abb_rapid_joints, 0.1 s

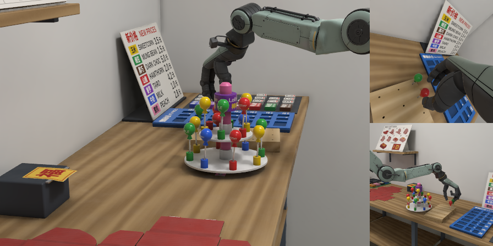R joints 26 37 62 -13 -64 21, 733 -345 972, 0 0 -100, 70 -71 0, 43, tips 19 25 149, 31 86 150, 8 88 150, -13 48 80. Torso joints 777. Base. Camera 317 1330 1324, 28 -93 -24, -96 -29 -2
MoveAbsJ [26.1,36.5,62.2,-12.7,-63.8,21.1], vmax, fine, tool0;
g_MoveTo 42.9;
Set_thumb [19.2,25.0,148.5];
Set_index [30.8,86.1,150.3];
Set_middle [7.7,87.8,149.6];
Set_ring [-13.3,48.5,79.5];
Set_torso [776.7];
Set_base [0.0,0.0,0.0];

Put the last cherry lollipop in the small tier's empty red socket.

MoveAbsJ [26.1,36.3,59.7,-13.0,-61.0,21.9], vmax, fine, tool0;
g_MoveTo 25.7;
Set_thumb [19.2,35.0,148.5];
Set_index [30.8,75.1,150.3];
Set_middle [7.7,77.8,149.6];
Set_ring [-13.4,48.0,79.6];
